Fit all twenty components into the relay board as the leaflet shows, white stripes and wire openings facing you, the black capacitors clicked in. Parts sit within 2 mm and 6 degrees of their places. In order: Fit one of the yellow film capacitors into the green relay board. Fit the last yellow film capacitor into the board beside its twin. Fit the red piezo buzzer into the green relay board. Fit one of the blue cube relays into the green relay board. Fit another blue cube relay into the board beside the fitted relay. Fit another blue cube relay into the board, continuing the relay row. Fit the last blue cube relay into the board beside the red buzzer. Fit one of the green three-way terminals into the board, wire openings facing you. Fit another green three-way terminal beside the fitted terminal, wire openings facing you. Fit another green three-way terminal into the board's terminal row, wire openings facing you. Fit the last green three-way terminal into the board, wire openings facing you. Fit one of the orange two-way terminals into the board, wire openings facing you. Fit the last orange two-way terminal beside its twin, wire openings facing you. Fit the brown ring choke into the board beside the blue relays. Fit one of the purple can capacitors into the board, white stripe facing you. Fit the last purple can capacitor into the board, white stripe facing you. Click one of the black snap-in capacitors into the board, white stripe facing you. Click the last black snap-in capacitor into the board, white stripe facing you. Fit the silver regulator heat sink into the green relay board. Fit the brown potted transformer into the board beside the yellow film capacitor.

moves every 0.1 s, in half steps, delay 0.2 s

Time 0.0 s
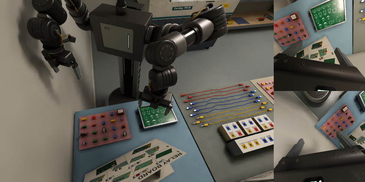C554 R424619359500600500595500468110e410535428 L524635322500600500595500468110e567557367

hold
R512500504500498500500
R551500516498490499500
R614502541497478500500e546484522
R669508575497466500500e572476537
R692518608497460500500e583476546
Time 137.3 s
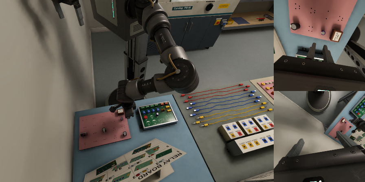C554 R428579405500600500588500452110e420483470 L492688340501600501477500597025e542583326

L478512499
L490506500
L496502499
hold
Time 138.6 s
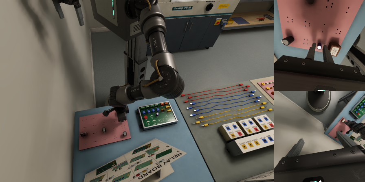C554 R428579405500600500588500452110e420483470 L485698339501600500477500597025e530590324

L502502501
hold
L500498500
L500486500
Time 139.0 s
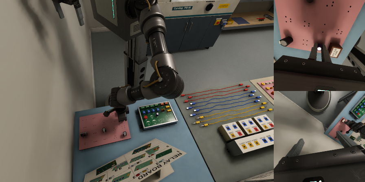C554 R428579405500600500588500452110e420483470 L485699339500600500477500597015e530591325

L500470500500498500500
L504452501500490500500
L512442501500478500500
L522456504500458500500e527472501
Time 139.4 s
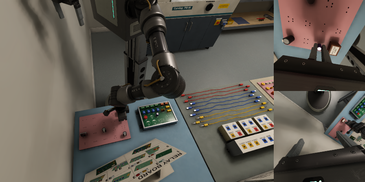C554 R428579405500600500588500452110e420483470 L485694339500600500475500597015e533588324

L533478503501438498500e532482504
L545496504501420498500e541490509
L552500504500404500500
L556500505500396500500
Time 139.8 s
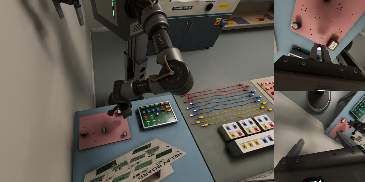C554 R428579405500600500588500452110e420483470 L490688340500600500445500584015e537584325

L555500507500394500500
L557500508500394500500
L558500506500392500500
L556498505500394500500
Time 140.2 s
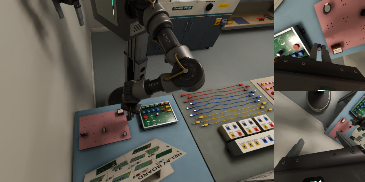C554 R428579405500600500588500452110e420483470 L501688341500600500404500527015e548583328

L556500505500394500500
L556500505500394500500
L556500505500394500500
L555500507500394500500
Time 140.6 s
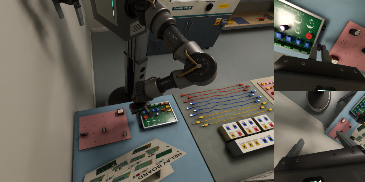C554 R428579405500600500588500452110e420483470 L513688342500600500411500454015e559581332

L555500507500394500500
L552498507500400500500
L549498505500408500500
L539500505500426500500
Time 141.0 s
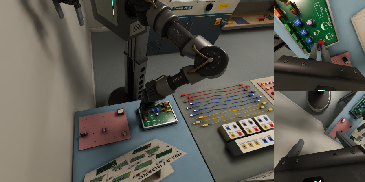C554 R428579405500600500588500452110e420483470 L524688343500600500466500406015e568577338

L530504503500442500500
L520510503500460500500
L512518501500476500500
L504516501500488500500
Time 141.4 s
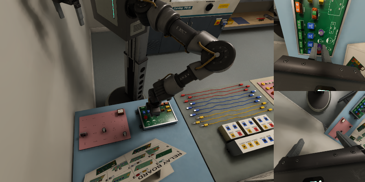C554 R428579405500600500588500452110e420483470 L532689343500600500518500402015e574573342

L503512500
L500506500
hold
hold
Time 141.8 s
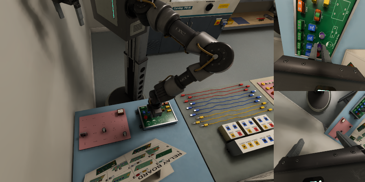C554 R428579405500600500588500452110e420483470 L533692343500600500523500403015e574574341

hold
L502500501
hold
L502504501
L500506500
L500510500
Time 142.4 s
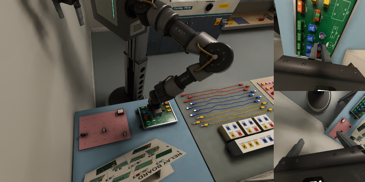C554 R428579405500600500588500452110e420483470 L533692343500600500523500403015e573574341

L500510500
L499508502
hold
hold
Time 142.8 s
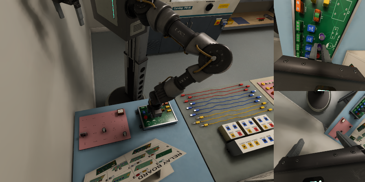C554 R428579405500600500588500452110e420483470 L533694343500600500523500403015e573575340

L500502503500500500510
L500502503501500498505
hold
hold
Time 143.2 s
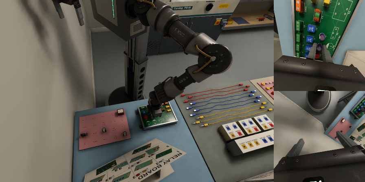C554 R428579405500600500588500452110e420483470 L533694344500600500523500403025e572576340

hold
hold
L500492500
L500478500
L498468499
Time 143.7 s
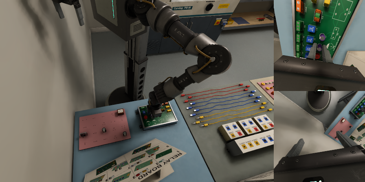C554 R428579405500600500588500452110e420483470 L533694344501600500523500403020e572575340

L497464498499498502500
L488472493500496500510
L475484484500496500500
L456496472502494501500
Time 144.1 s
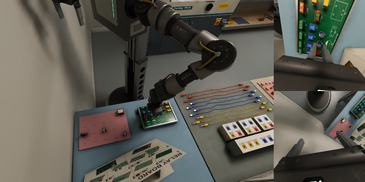C554 R428579405500600500588500452110e420483470 L532687343500600500524500403020e575572342

L439500459500490500500
L427500450500486500500
L417500444500486500500
L415500443500484500500
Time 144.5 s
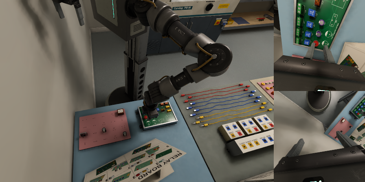C554 R428579405500600500588500452110e420483470 L523687337500600500529500404030e571575339

L413500442500484500500
L417500444500486500500e425522466
L420502447498488499500
L432508454498488499500
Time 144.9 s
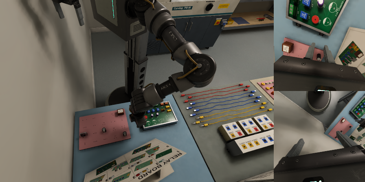C554 R428579405500600500588500452110e420483470 L504687324500600501540501408030e554583330

L447518465500490500500
L462520474500492500500
L476516485
L489510492
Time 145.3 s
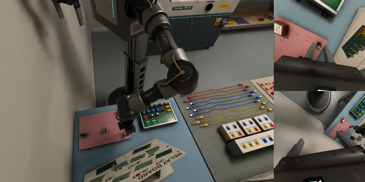C554 R428579405500600500588500452110e420483470 L493689317500600500546500411030e544586327

L495504496
L498502499
hold
hold
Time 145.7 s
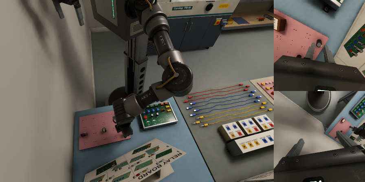C554 R428579405500600500588500452110e420483470 L490691315500600500547500412030e540588326

hold
L500510503
L500520503
L500530503
L500530500
L498524499
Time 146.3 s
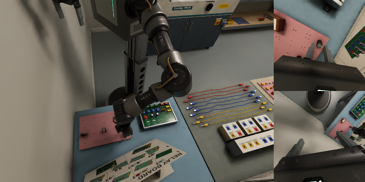C554 R428579405500600500588500452110e420483470 L490693315500600500547500412030e539589326

L500514500499500502470
hold
hold
hold
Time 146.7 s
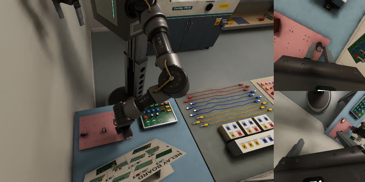C554 R428579405500600500588500452110e420483470 L490698315500600500547500412022e538592327

L500498500
L500486500
L500470500
L503454502500508500500
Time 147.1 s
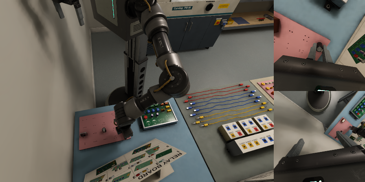C554 R428579405500600500588500452110e420483470 L491698315500600500547500412020e538592327

L510450507501522498500
L522464511501542498500
L530484513500562500500e529478505
L544498518500582500500e534482508
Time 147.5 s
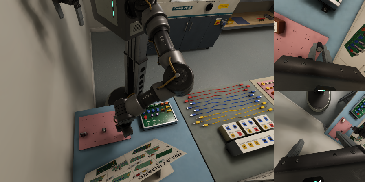C554 R428579405500600500588500452110e420483470 L492691316500600500541500409020e541588326

L549500522500596500500e542480511
L554500525500604500500
L554500525500606500500
L554500525500606500500
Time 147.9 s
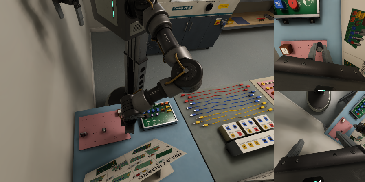C554 R428579405500600500588500452110e420483470 L499689319500600500489500401020e548584328

L555500524500606500500
L553498523500606500500
L553500523500606500500
L552500524500606500500
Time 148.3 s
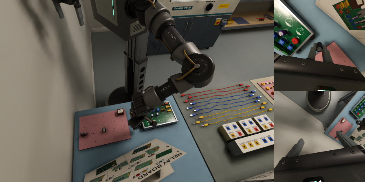C554 R428579405500600500588500452110e420483470 L510689324500600500425500434020e558581332

L554500525500606500500
L554498525500608500500
L552498524500606500500
L550500523500600500500
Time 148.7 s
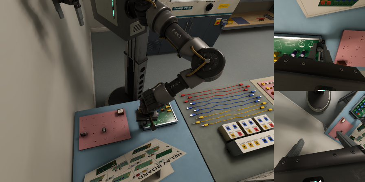C554 R428579405500600500588500452110e420483470 L523689329500600500401500512020e568576337

L546500519500592500500
L538500516500578500500
L530500513500560500500
L520506510500540500500
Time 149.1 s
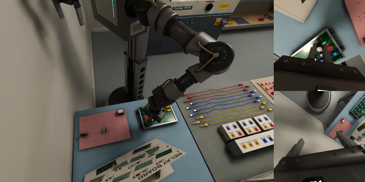C554 R428579405500600500588500452110e420483470 L532689333500600500430500572020e574573341

L511510506500526500500
L505510504
L502508501500504500500
hold
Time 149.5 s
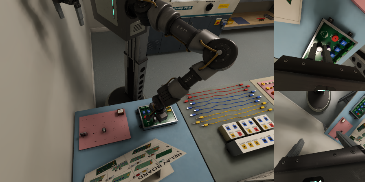C554 R428579405500600500588500452110e420483470 L536690335500600500451500587020e575572342

hold
hold
L500502500
L500506500
L500510500
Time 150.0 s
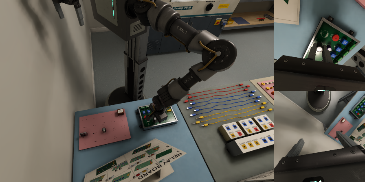C554 R428579405500600500588500452110e420483470 L536691335500600500452500588020e575573342

L500510500
L500514500
L499520502
L499524502
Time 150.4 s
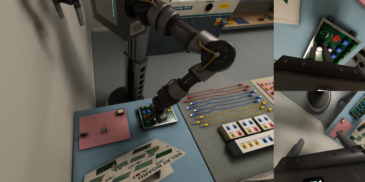C554 R428579405500600500588500452110e420483470 L536692335500600500452500588020e574573342

L500526500
hold
hold
L500518500
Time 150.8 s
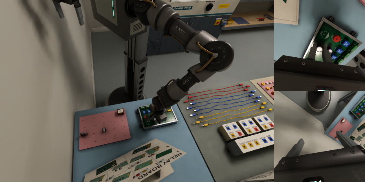C554 R428579406500600500588500452110e420483470 L536693335500600499452501588020e574574341

L500510500
L500504500
L500500500
L500498500
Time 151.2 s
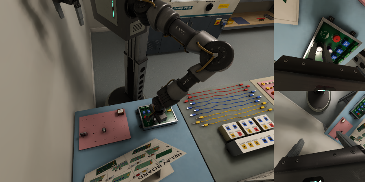C554 R428579406500600500588500452110e420483470 L536693335500600500452500588020e574574341

hold
hold
L499498502501500498510
L499498502501500498505
hold
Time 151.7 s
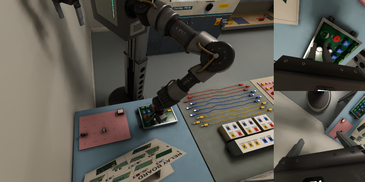C554 R428579405500600500588500452110e420483470 L536693335500600500452500588020e574574341

hold
hold
hold
L500492500
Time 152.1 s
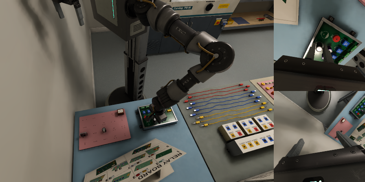C554 R428579405500600500588500452110e420483470 L536693335501600500452500588025e574574341

L500478500
L499462502
L497450500
L487454498500500500505
L469472494
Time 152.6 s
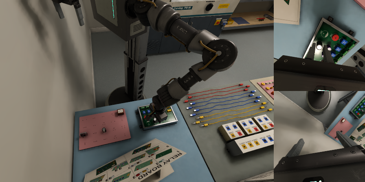C554 R428579405500600500588500452110e420483470 L536688335501600500452500588025e577570343

L443490489
L421500485
L404502480
L394500478
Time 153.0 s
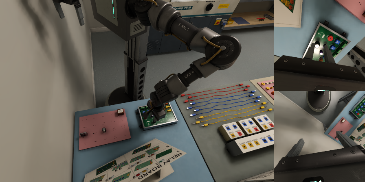C554 R428579405500600500588500452110e420483470 L528682334500600500452500588030e572573340

L390500480
L389500481
L390500480e407530460
L388498478e402524464
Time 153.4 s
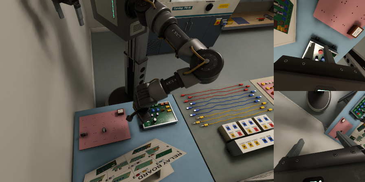C554 R428579405500600500588500452110e420483470 L510683330500600500452500588030e561580333

L388500478e403522469
L390500480e401522475
L394504480e403520482
L400514482499500502500e406522489
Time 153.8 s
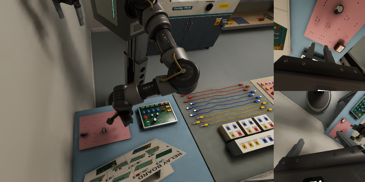C554 R428579405500600500588500452110e420483470 L485683325500600500452500588030e536586325

L414526485
L430536487
L450536490
L469528494
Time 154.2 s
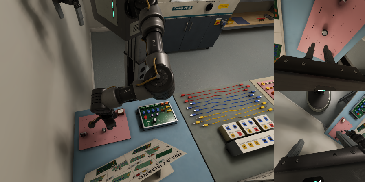C554 R428579405500600500588500452110e420483470 L465686322500600500452500588030e518591323

L484514498
L493506500
hold
hold
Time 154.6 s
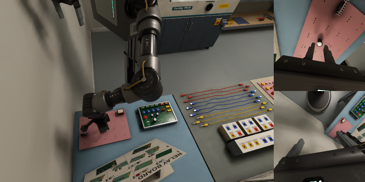C554 R428579405500600500588500452110e420483470 L460691321500600500452500588030e513594324

hold
L500510500
L500522500
L500530500
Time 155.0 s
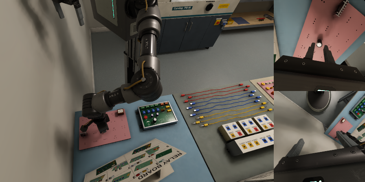C554 R428579405500600500588500452110e420483470 L459692320500600500452500588030e513594324

L500530500
L500524500
L500514500500500500470
hold
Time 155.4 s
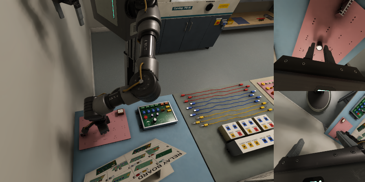C554 R428579405500600500588500452110e420483470 L459697320500600500452500588030e512597325

hold
L500500500
L500498500
L500486500
L502470501500498500500
